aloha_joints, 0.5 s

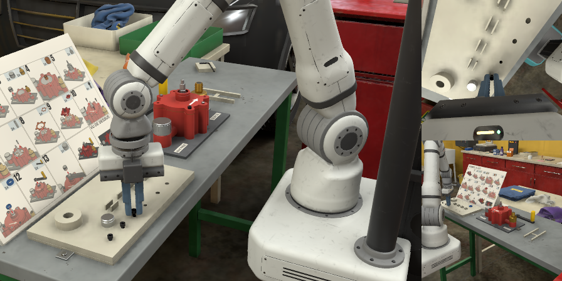R joints -45 15 123 0 42 100, 356 296 20, 1 0 -100, -81 -58 -1, 8. Torso joints 441. Camera -94 989 558, 35 -83 -44, -92 -40 1
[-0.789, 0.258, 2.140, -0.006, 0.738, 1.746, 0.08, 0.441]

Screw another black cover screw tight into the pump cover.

[-0.641, 0.139, 2.173, 0.007, 0.817, 1.181, 0.00, 0.441]
